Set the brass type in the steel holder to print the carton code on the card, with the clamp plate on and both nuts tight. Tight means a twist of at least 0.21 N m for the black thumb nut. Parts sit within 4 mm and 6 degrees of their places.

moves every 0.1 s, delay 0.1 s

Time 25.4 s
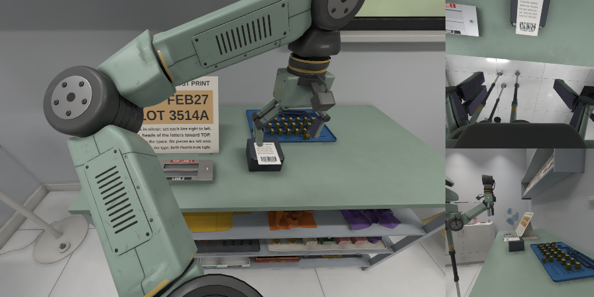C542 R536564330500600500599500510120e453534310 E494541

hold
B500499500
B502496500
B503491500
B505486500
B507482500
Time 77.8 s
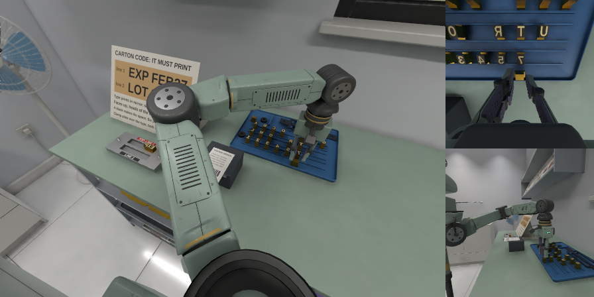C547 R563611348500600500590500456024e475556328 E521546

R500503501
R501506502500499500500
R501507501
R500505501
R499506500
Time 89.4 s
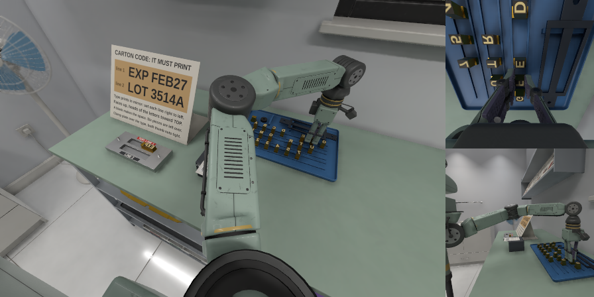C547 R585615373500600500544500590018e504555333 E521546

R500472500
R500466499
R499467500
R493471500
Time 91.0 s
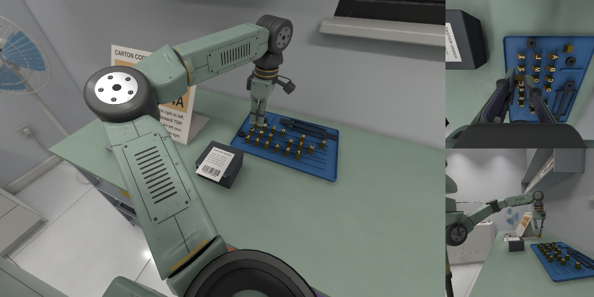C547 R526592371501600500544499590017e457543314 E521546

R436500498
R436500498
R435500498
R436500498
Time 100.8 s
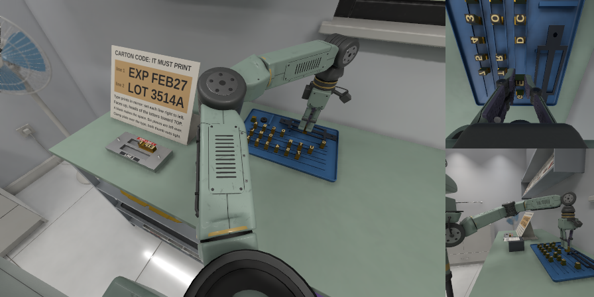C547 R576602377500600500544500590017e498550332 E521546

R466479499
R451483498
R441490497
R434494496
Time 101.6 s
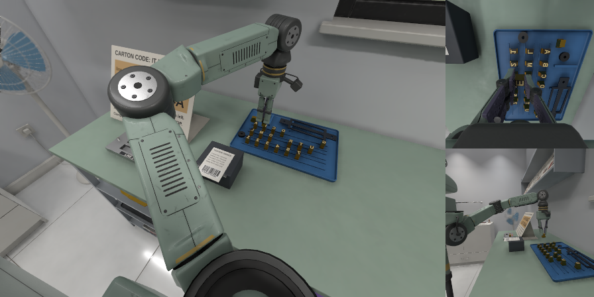C547 R532592375501600500544499590017e465545320 E521546

R432500496
R431500496
R432500496e466503468
R432500497e470503469
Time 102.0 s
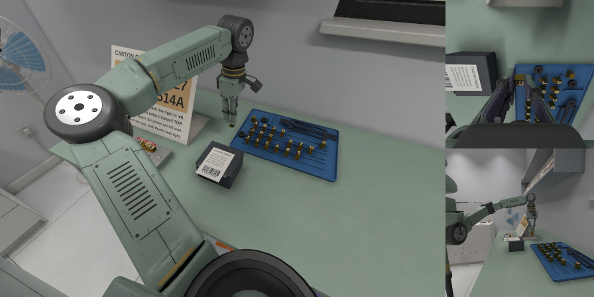C547 R504592374501600500544500590017e448547308 E521546

R432501497e473504470
R433501497
R433502496
R433503496
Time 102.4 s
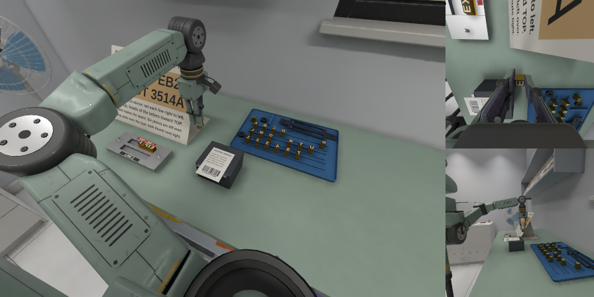C547 R475593373501600500544500590017e436549295 E521546

R433508497
R433512497500501501500
R433516497
R433517496
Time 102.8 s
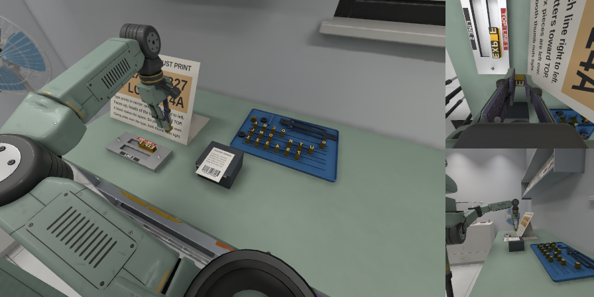C547 R447597371500600500545500589017e429553286 E521546

R440517497
R449517497
R465514499501500501500
R476510499
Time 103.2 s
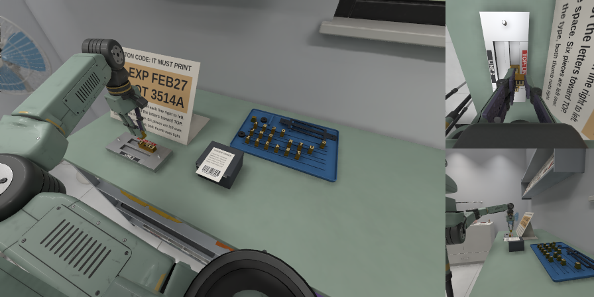C547 R424604370501600500545500590017e425558281 E521546

R488506500
R496502500
hold
R500499500
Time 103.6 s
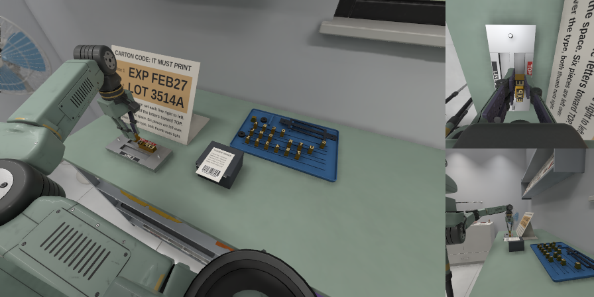C547 R419606370500600500545500590017e424560280 E521546

hold
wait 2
R501504501
R500509501
R500511500
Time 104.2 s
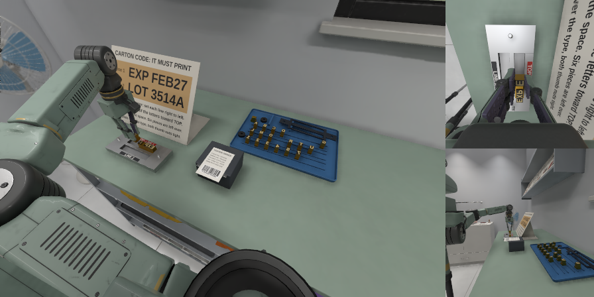C547 R419607370500600500545500590017e424560280 E521546

R500510500
R500508500
R500506499
R500504499
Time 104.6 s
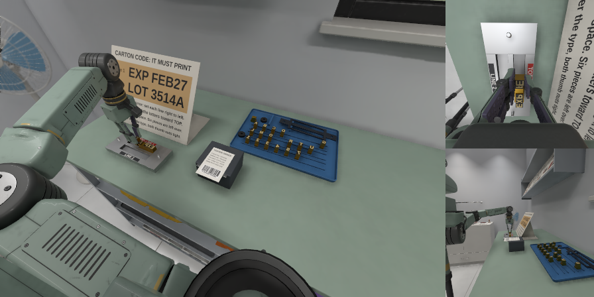C547 R419611370500600500545500590017e424562280 E521546

R499503499
R500503499
R500504499
R500505500
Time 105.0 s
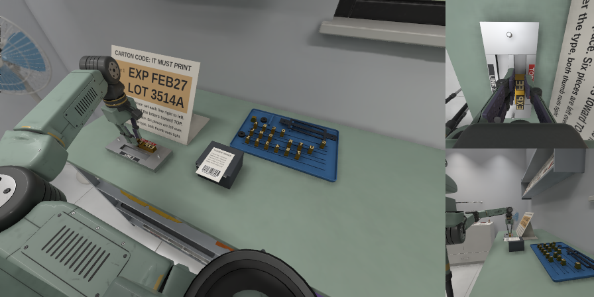C547 R419612369500600501545500590017e423563279 E521546

R500505500
R502503501
R503501501
hold
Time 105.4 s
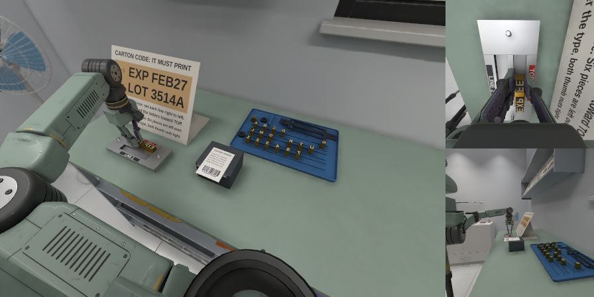C547 R420614370500600500544500590017e423564279 E521546

hold
hold
R501500501500500499510
R501500501500500499506
hold
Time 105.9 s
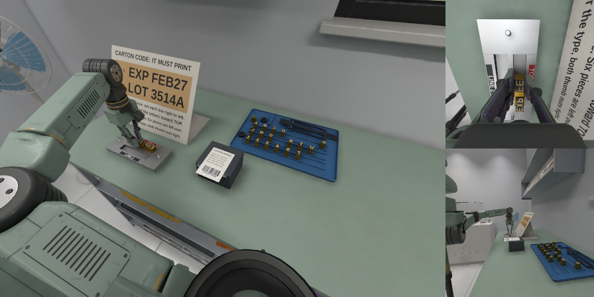C547 R420614370500600500545500590019e423564280 E521546

hold
R500499500
R500497500
R500489500
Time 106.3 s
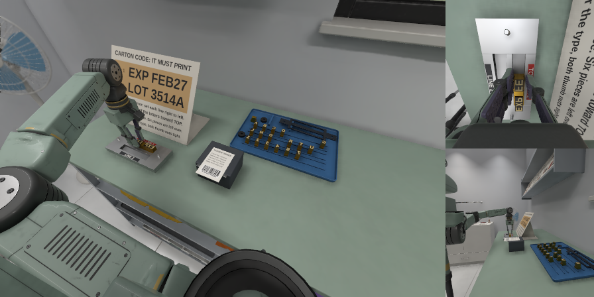C547 R420614370501600500545500590024e423564280 E521546

R500477500
R504470499
R512469499
R526473497
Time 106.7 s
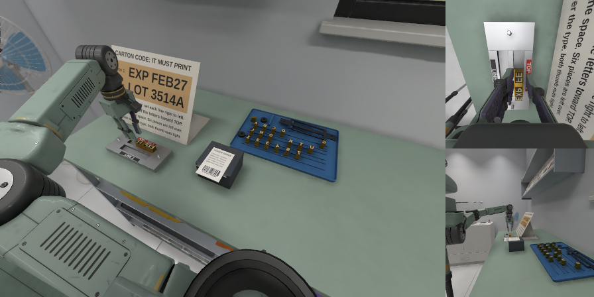C547 R421604370501600500545500590024e424560280 E521546

R540478496
R554483495
R562490495
R566495497
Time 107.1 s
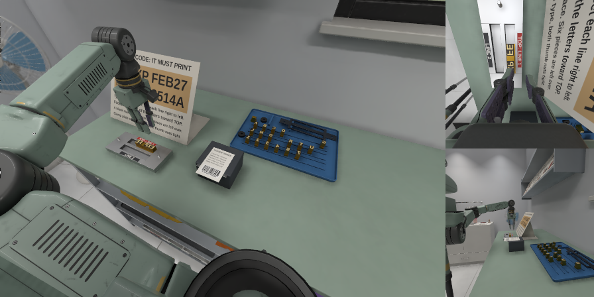C547 R439596368500600500545500590024e425554280 E521546

R568498499
R569500501
R569500504
R567500508
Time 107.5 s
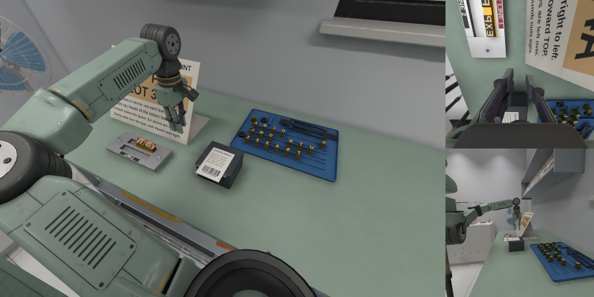C547 R467595367500600500545500590024e429551285 E521546

R568500512
R566502515
R564503518500499500500
R564507521
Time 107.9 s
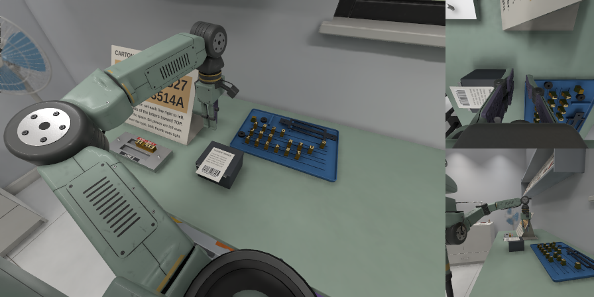C547 R494595373500600500544500590024e439549299 E521546

R564512524
R562517527
R561520529
R557521529501500499500
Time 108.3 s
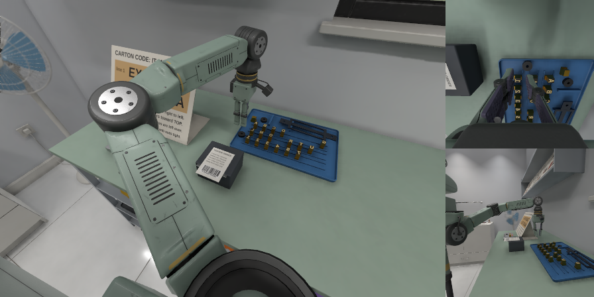C547 R521601383499600499544501590024e456550316 E521546

R548521526
R536519520
R525515514
R514510509
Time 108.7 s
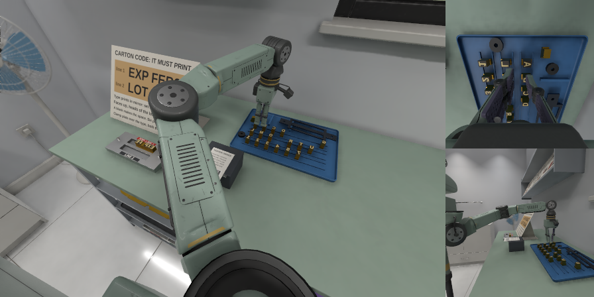C547 R540609392500600499544501590024e475555328 E521546

R506505505
R501502502
hold
hold
hold
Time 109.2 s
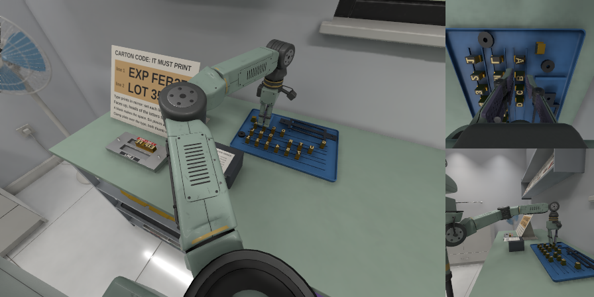C547 R543611394500600500544500590024e479557330 E521546

R499505500
R499510500
R499512501
R500509501
R500505500
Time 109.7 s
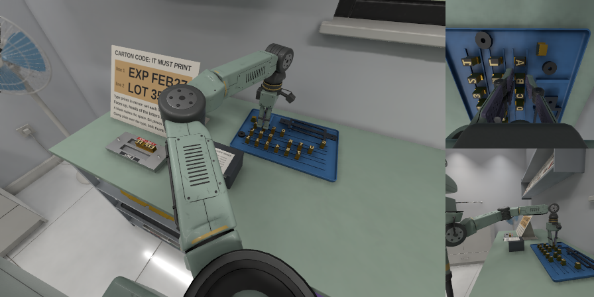C547 R542614394500600500544500590024e478558330 E521546

R500502499500500500490
R500501500
hold
hold
